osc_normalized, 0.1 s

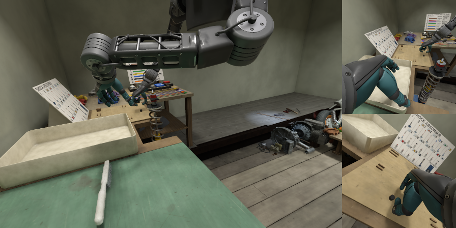R 339 -324 866, 0 -1 -100, 100 0 0, 16, tips 17 25 106, 17 68 108, 6 44 75, -10 40 66. L 480 128 1032, -43 -25 -87, -51 86 0, 91, tips 15 6 124, 21 -99 125, 4 -100 125, -13 -99 121. Base. Camera 517 737 1182, -33 -88 -35, -93 37 -7

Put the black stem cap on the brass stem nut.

[-0.001, 0.016, -0.053, 0.000, 0.000, 0.000, 0.67, 0.000, 0.000, 0.000, 0.000, 0.000, 0.000, 0.000, 0.000, 0.000, 0.000, 0.000, 0.000, 0.000, 0.000, 0.000, 0.000, 0.000, 0.000, -0.89, 0.000, 0.000, 0.000, 0.000, 0.000, 0.000, 0.000, 0.000, 0.000, 0.000, 0.000, 0.000, 0.000, 0.000, 0.000]
